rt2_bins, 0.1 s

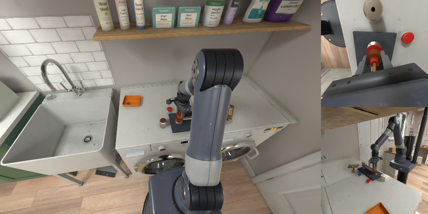R 481 -70 96, 0 0 -100, 96 29 0, 37. Camera 18 140 722, 66 -11 -75, -17 -99 0

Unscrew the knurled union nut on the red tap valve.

0 128 128 128 128 128 172 194
